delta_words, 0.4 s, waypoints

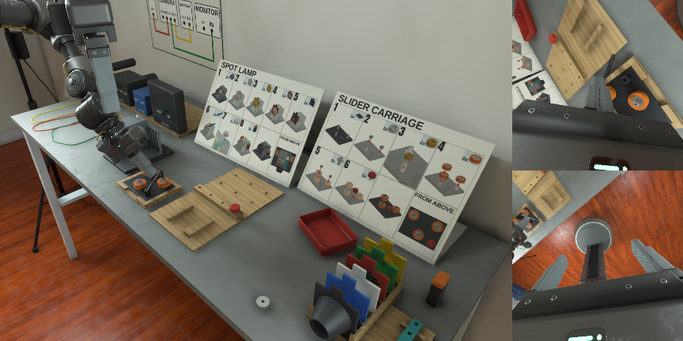R -210 203 519, 0 100 0, 40 0 -92, 110. L -287 590 884, 60 79 -16, -76 62 19, 0. Base. Camera 680, 0 55 83, 100 0 0

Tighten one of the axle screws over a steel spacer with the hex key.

R right 1 tipaway 0 L right 34 down 6 away 10 tipaway 8 tipleft 30 open 1 B500500500
